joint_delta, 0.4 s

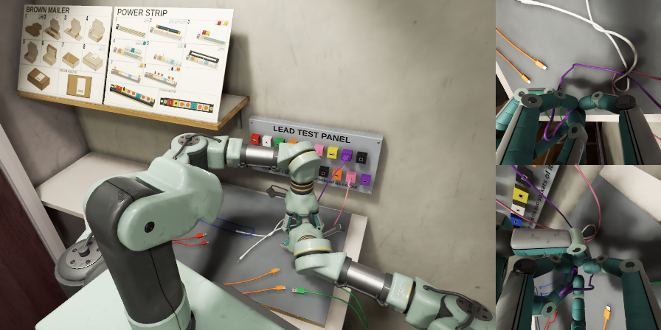R joints 69 18 -88 118 43 -84 -81, 527 89 104, 68 47 -56, -51 -25 -82, 17, tips 0 -17 133, 14 8 132, -15 9 133. L joints 92 24 -95 86 -115 102 68, 533 96 98, -7 -6 -100, 79 61 -9, 7, tips 0 10 133, 10 -4 131, -12 -5 132. Torso joints 326. Base. Camera -78 -221 799, 65 52 -56, 60 -80 -6

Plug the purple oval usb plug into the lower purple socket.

R513504493519503488488499t500501499i500500500m498498501 L500500500501500500501493t500497498i490501494m509503495 B500500500
